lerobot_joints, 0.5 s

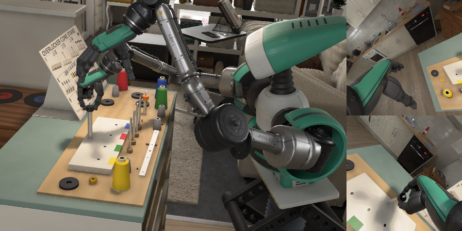R joints 87 44 -53 91 56 -88 37, 635 -223 1012, 0 1 -100, 100 -2 0, 10, tips 14 29 124, 16 62 126, 7 45 69, -10 41 62, -22 40 56. L joints 117 18 -47 68 55 -113 35, 585 120 1251, 0 0 -100, -100 0 0, 96, tips 15 12 123, 21 -106 124, 4 -106 125, -13 -107 122, -28 -104 102. Torso joints 186. Base. Camera 602 1126 1627, -17 -89 -43, -99 15 8
{"right_j1.pos": 87.5, "right_j2.pos": 44.2, "right_j3.pos": -52.6, "right_j4.pos": 91.3, "right_j5.pos": 55.6, "right_j6.pos": -88.3, "right_j7.pos": 37.1, "right_grip.pos": 11, "right_thumb_x.pos": 14.0, "right_thumb_y.pos": 28.6, "right_thumb_z.pos": 124.5, "right_index_x.pos": 16.0, "right_index_y.pos": 62.2, "right_index_z.pos": 125.7, "right_middle_x.pos": 6.9, "right_middle_y.pos": 45.3, "right_middle_z.pos": 69.1, "right_ring_x.pos": -10.1, "right_ring_y.pos": 41.1, "right_ring_z.pos": 62.2, "right_little_x.pos": -21.7, "right_little_y.pos": 40.3, "right_little_z.pos": 56.3, "left_j1.pos": 117.2, "left_j2.pos": 18.2, "left_j3.pos": -46.5, "left_j4.pos": 68.3, "left_j5.pos": 55.1, "left_j6.pos": -113.0, "left_j7.pos": 34.9, "left_grip.pos": 100, "left_thumb_x.pos": 15.1, "left_thumb_y.pos": 12.0, "left_thumb_z.pos": 123.1, "left_index_x.pos": 21.1, "left_index_y.pos": -105.6, "left_index_z.pos": 124.2, "left_middle_x.pos": 4.0, "left_middle_y.pos": -106.2, "left_middle_z.pos": 125.3, "left_ring_x.pos": -12.5, "left_ring_y.pos": -106.9, "left_ring_z.pos": 121.5, "left_little_x.pos": -28.1, "left_little_y.pos": -104.4, "left_little_z.pos": 102.2, "t1.pos": 186.0, "forward.pos": 0.0, "left.pos": 0.0, "turn_left.pos": 0.0}

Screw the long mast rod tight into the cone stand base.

{"right_j1.pos": 87.5, "right_j2.pos": 44.2, "right_j3.pos": -52.6, "right_j4.pos": 91.4, "right_j5.pos": 55.6, "right_j6.pos": -88.4, "right_j7.pos": 37.2, "right_grip.pos": 15, "right_thumb_x.pos": 5.1, "right_thumb_y.pos": 27.0, "right_thumb_z.pos": 124.4, "right_index_x.pos": 24.3, "right_index_y.pos": 65.2, "right_index_z.pos": 125.8, "right_middle_x.pos": 6.9, "right_middle_y.pos": 45.2, "right_middle_z.pos": 68.8, "right_ring_x.pos": -10.2, "right_ring_y.pos": 41.0, "right_ring_z.pos": 61.9, "right_little_x.pos": -21.4, "right_little_y.pos": 40.4, "right_little_z.pos": 56.4, "left_j1.pos": 117.2, "left_j2.pos": 18.2, "left_j3.pos": -46.5, "left_j4.pos": 68.3, "left_j5.pos": 55.1, "left_j6.pos": -113.0, "left_j7.pos": 34.9, "left_grip.pos": 100, "left_thumb_x.pos": 15.1, "left_thumb_y.pos": 12.0, "left_thumb_z.pos": 123.1, "left_index_x.pos": 21.1, "left_index_y.pos": -105.6, "left_index_z.pos": 124.2, "left_middle_x.pos": 4.0, "left_middle_y.pos": -106.2, "left_middle_z.pos": 125.3, "left_ring_x.pos": -12.5, "left_ring_y.pos": -106.9, "left_ring_z.pos": 121.5, "left_little_x.pos": -28.1, "left_little_y.pos": -104.4, "left_little_z.pos": 102.2, "t1.pos": 186.1, "forward.pos": 0.2, "left.pos": 0.1, "turn_left.pos": 0.0}
